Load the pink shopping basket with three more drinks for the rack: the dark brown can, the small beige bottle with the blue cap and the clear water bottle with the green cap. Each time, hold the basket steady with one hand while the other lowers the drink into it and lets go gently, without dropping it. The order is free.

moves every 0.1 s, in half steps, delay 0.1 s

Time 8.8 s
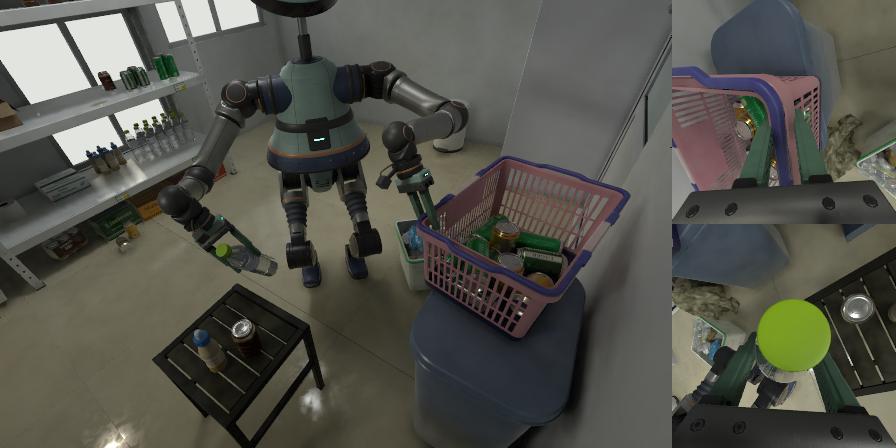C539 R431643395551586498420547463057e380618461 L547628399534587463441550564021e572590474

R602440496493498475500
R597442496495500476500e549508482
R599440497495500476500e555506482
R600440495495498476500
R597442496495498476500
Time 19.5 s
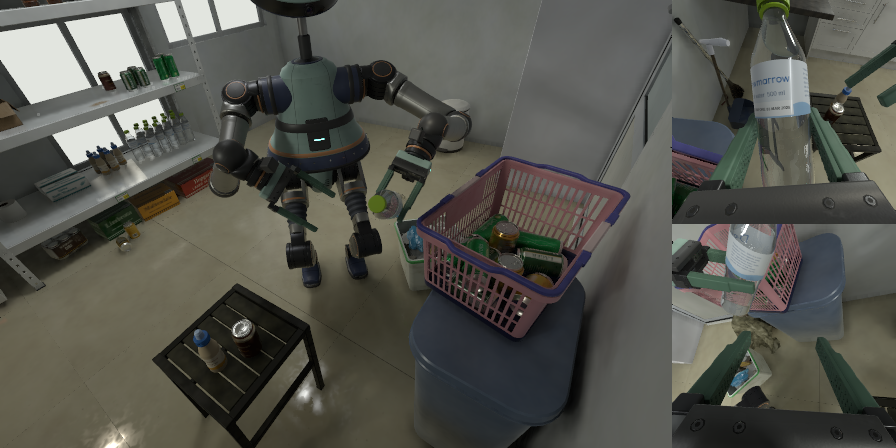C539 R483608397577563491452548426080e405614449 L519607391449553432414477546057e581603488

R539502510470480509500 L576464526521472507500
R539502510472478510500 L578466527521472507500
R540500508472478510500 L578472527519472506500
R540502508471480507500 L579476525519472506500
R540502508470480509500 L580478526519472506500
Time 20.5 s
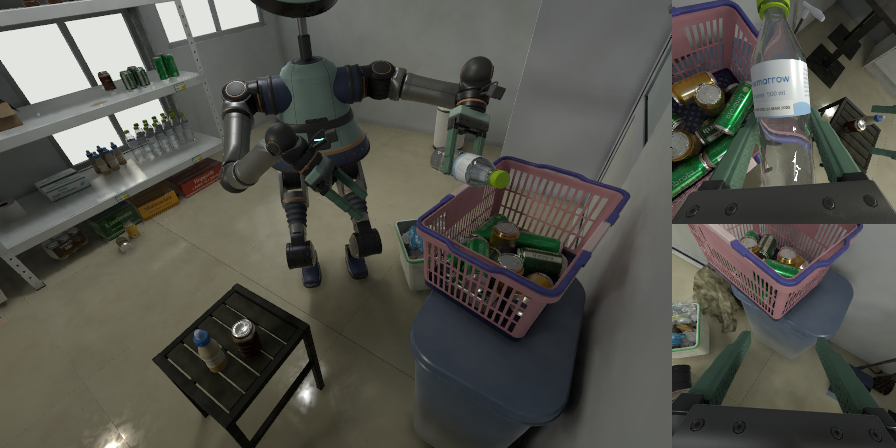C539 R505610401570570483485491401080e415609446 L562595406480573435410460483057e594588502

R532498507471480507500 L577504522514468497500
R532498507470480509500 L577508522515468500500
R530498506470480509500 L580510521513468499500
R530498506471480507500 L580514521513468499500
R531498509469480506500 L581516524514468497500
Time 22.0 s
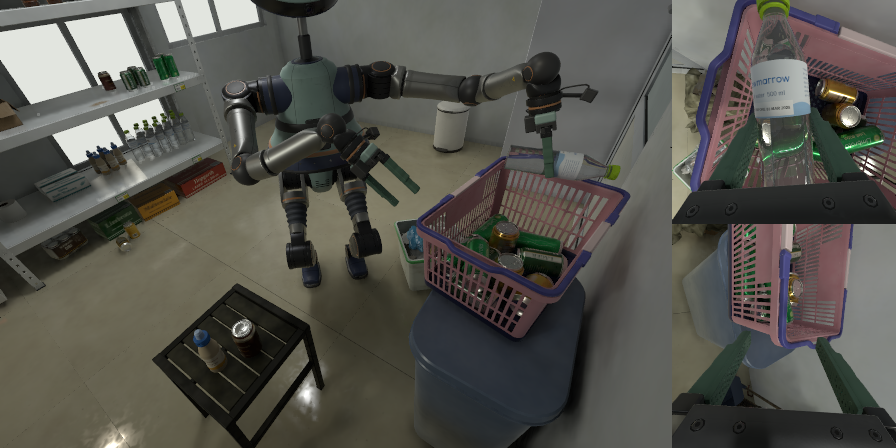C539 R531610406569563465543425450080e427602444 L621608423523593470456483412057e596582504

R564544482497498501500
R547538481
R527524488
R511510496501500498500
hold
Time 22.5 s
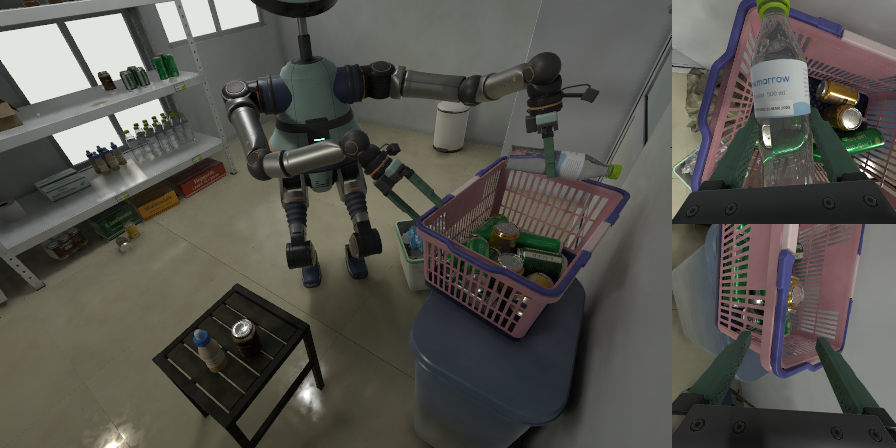C539 R543618402569562464545424453080e437601447 L622608423523593470456483412057e595582504

hold
hold
R511526494500500500460
R522550490500500500460
R516538494500500500460
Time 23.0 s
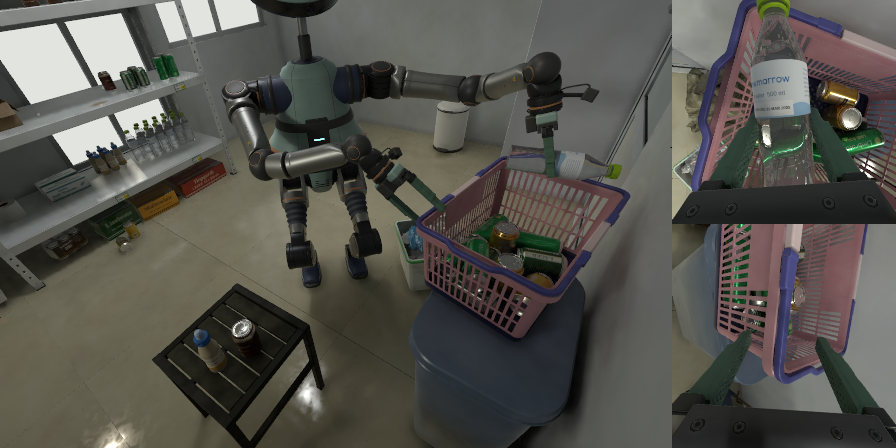C539 R545622401570562465545424453074e438602448 L622607423523593470456483412057e595582504

R504510500500500500460
R499498502500500500460 L499496502
R500498500500500500460 L499500502
R498500499500500500460 L500516500
R500500500500500500466 L498538499
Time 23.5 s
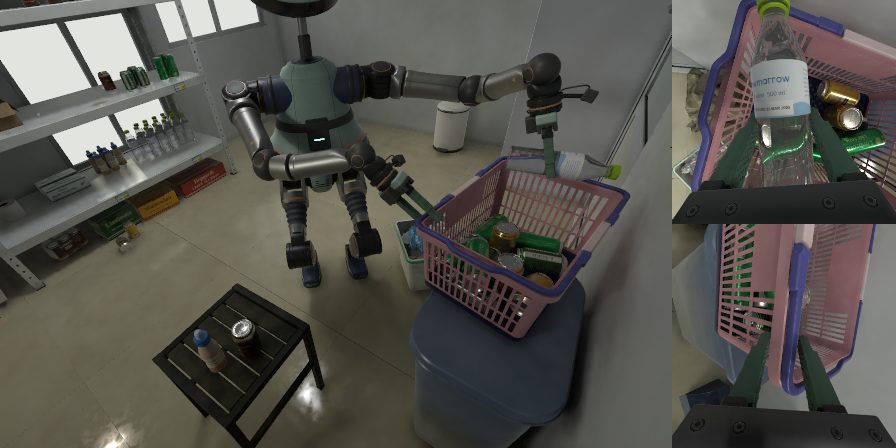C539 R546626400570562465545424453030e440603449 L622608423523592470456483412057e596582504

R501496498 L499562502
L498580504
L498586504
L497588501
L497588501
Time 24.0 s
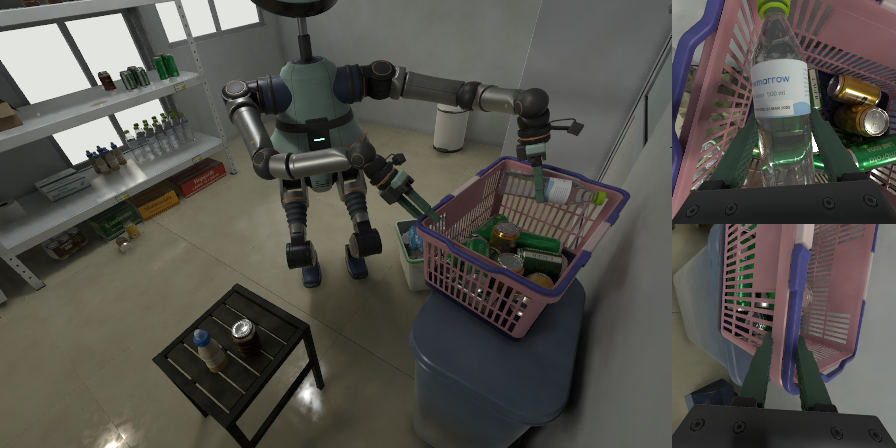C539 R546625400569564466545425452024e441602449 L621628423524592470456483412057e596588509

L498586504
L498574504
L497560501
L498542499
L499530502499500502500
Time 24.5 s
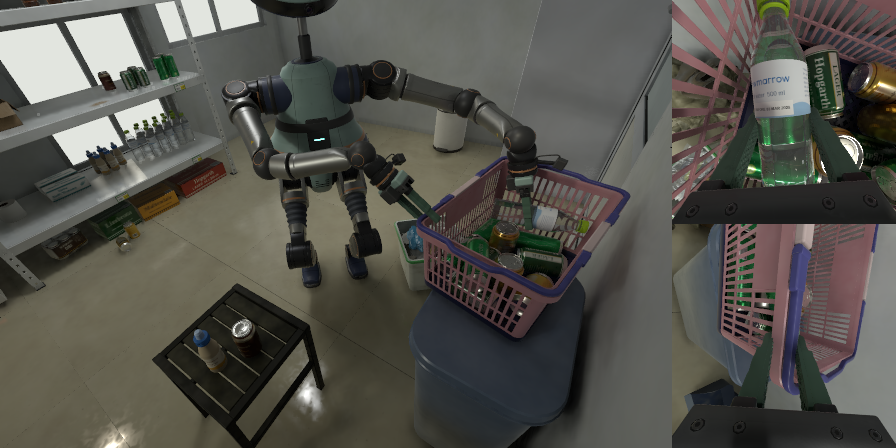C539 R546625400569564466545425452024e441602449 L621650423524592470456483412057e596594511

L499524502
L499522502500500500500
L500512500
hold
hold
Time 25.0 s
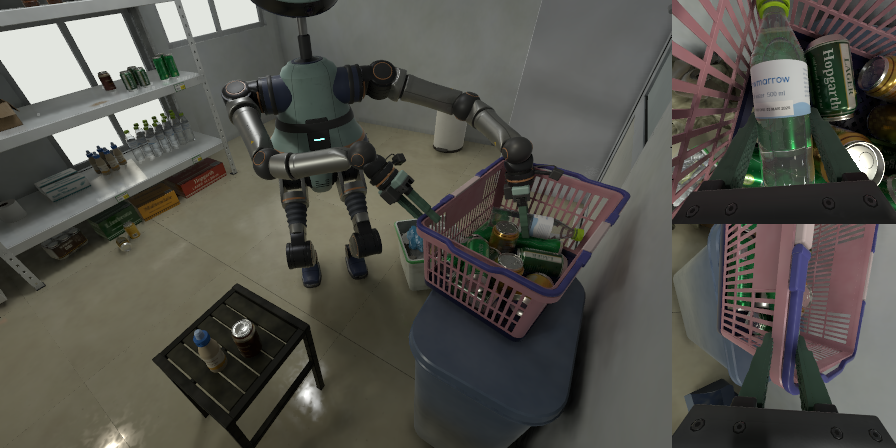C539 R546625400569564466545425452024e441602449 L621656423523592470456482412057e595597511

L500500500500500500511
hold
L499500502
hold
L497498501
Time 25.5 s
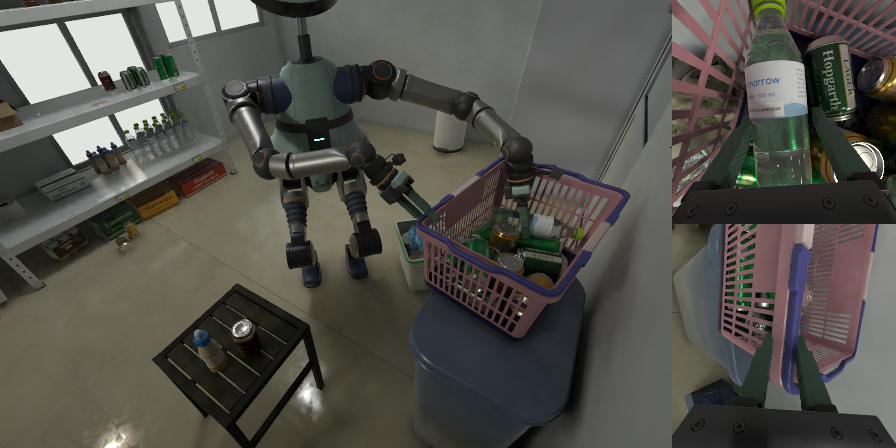C539 R546625400569564466545425452024e441602449 L621655423524592470456482412068e595597511

L496486505
L492470509
L490458513
L487454514
L490458513
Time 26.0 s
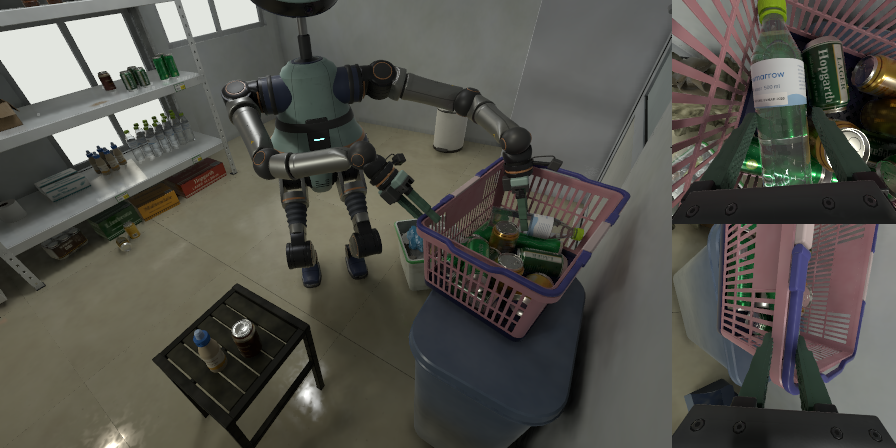C539 R546625400569564466545425452024e441602449 L619649425523592470456482412068e596594513

L493468510
L496484505
L499496502
hold
hold
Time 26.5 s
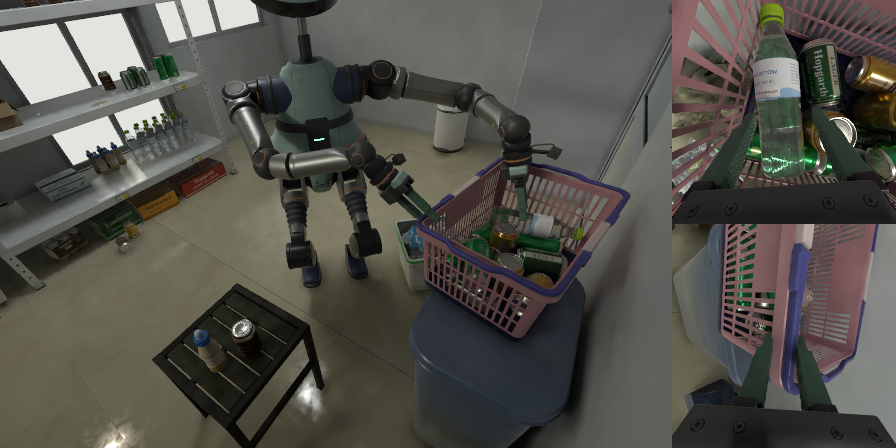C539 R546625400569564466545425452024e441602449 L618643427523592470456482412068e597591516

R501500498495500496540
R501500498495500496540
R501500498495500496540
R502500501496500498540
R500500500498500499536
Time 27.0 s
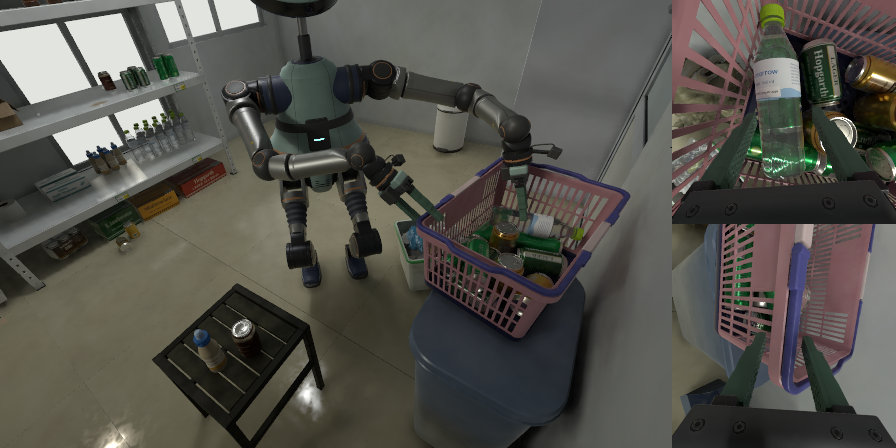C539 R546625400570562464544424453048e440603449 L618643427523592470456482412068e597591516

R500500500
hold
hold
hold
hold
R497498501 L500496500
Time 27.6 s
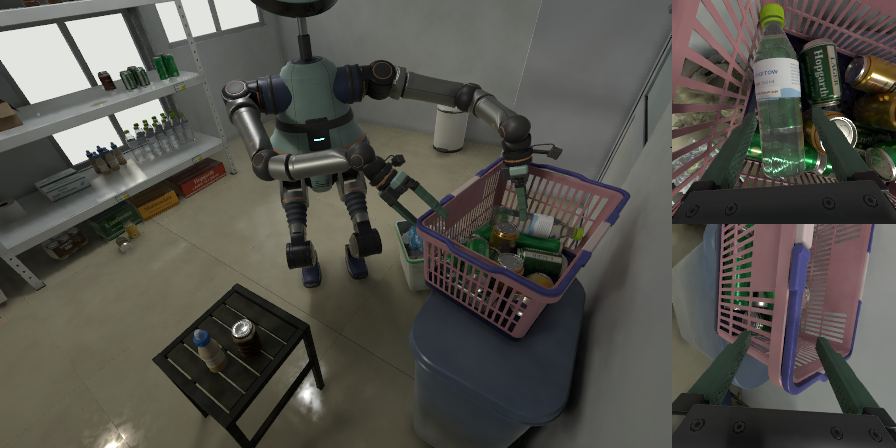C539 R546625400570562464544423454080e440603449 L618643427523592470456482412068e597591516

R483486508 L500476500
R465470515e469510491 L500452500
R445460518501504498500 L501422498
R433462515502510496500 L499404497
R434474507502522494500 L483396493500502500500e500472480
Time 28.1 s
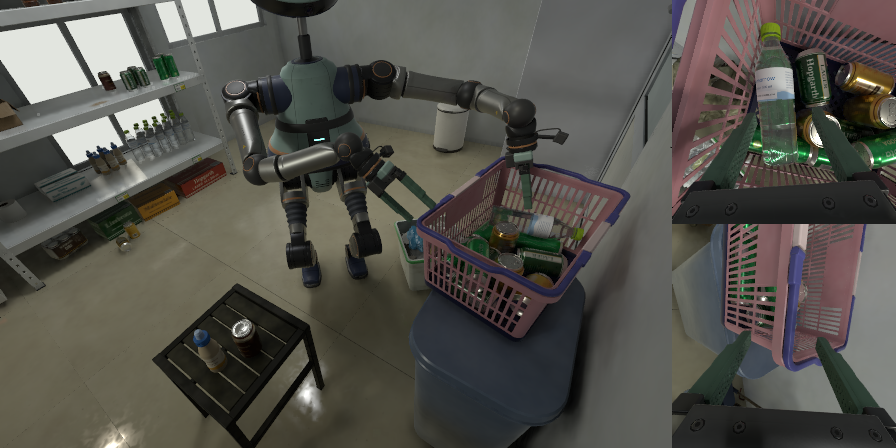C539 R537619404570561463542423452080e433605447 L618630427523592470456482412068e598589515

R442488497506532492500 L468404488498506499500
R447500491507536490500 L451428481494516499500
R445504487507536490500 L437452475487528499500
R444504489505534489500 L425468472486532498500
R442504488505536489500 L411476468486534498500
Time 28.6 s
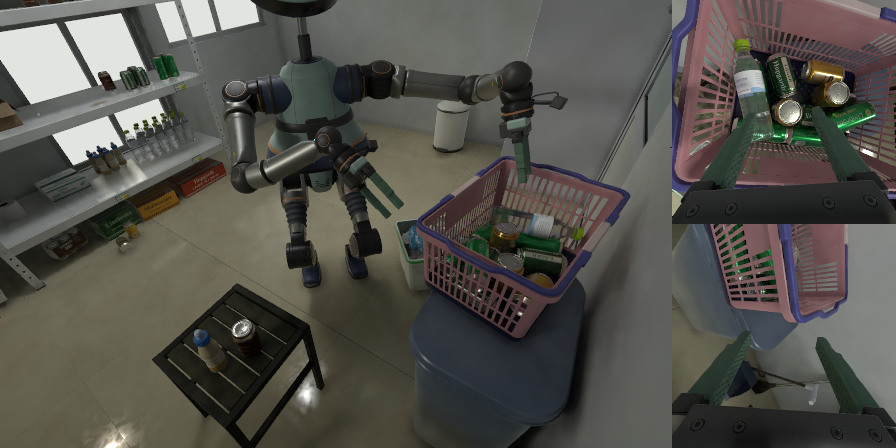C539 R521617403561558446520423439080e422611448 L606610423519590460443477421068e598584511

R444506489507536490500e475516507 L407480464486534498500
R446506490505536489500e469498496 L406480466485534500500
R446508490505536489500e463486489 L406480466483536499500
R446508490505536489500e466480488 L403482467483536499500
R447510492507534490500e469476487 L404486470485534500500
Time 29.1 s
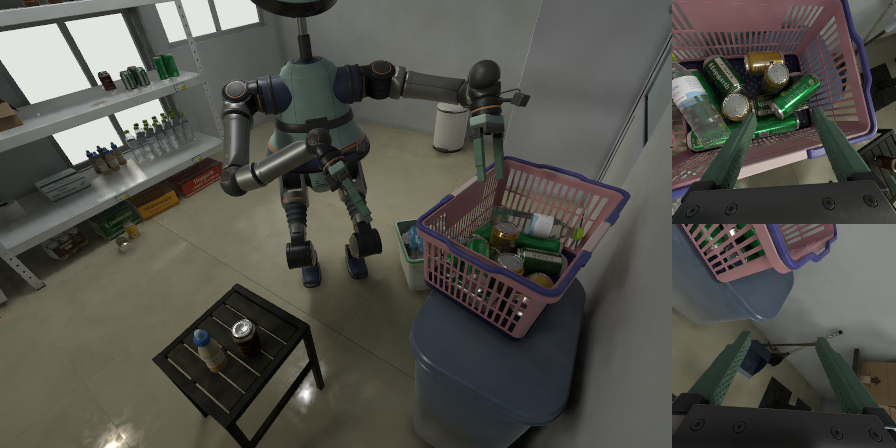C539 R506619400546556431490426434080e414614448 L580604413505583444420469448068e596586508

R447512492507534488500e468466482 L406488471486534498500
R447514492506534487500e468462482 L403492472486534498500
R447516492506534487500e471466486 L405494472485534500500
R447520492506534485500e473472491 L414498476484534497500
R447524492507532483500e474478495 L424500480483534495500
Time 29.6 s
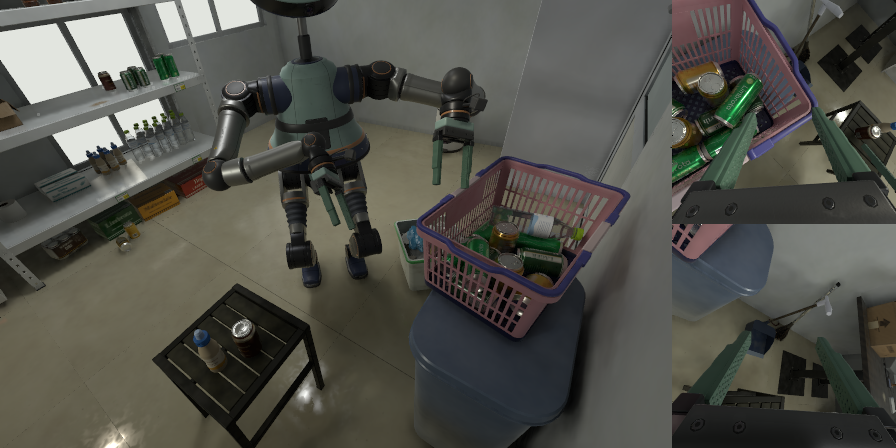C539 R490623398528555422461432438080e405605444 L554602405487574434408466480068e593590500

R447526492508532482500e475484498 L427502482483534495500
R449526493508532482500e478490499 L429506483485532496500
R447530492507532483500e480492500 L428508485483532495500
R449532493507532483500e481496503 L428508486483534493500
R450532494507532483500e483500504 L429510487483534493500
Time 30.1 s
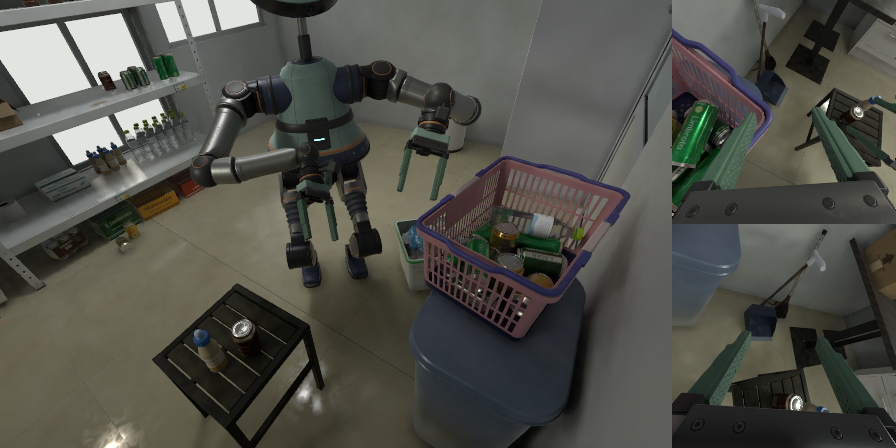C539 R475631395513557419433445450080e398601444 L534603400469565430405471515068e589594495

R449532493507532483500e484506506 L432512486483532495500
R449534493507532483500e484504506 L429514487483532495500
R449534493507532483500e484492502 L429514489483532495500
R449534493507532483500e483484499 L429516489483532493500
R450534494508532482500e484480497 L429516489483534493500
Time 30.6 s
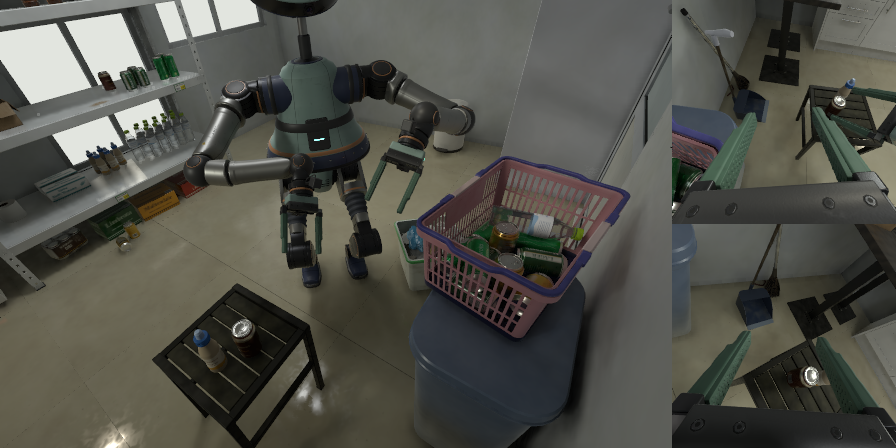C539 R461640394497562421413460471080e393601445 L515607396452557433414482547068e584599490

R450534494508532482500e484478497 L429516489483534495500
R450534494507532483500e486480498 L430516490483532495500
R450532494507532483500e485496504 L439514491485528494500
R450534496507532483500e483510510 L444514493487526494500
R450536496509532484500 L460508496491518496500
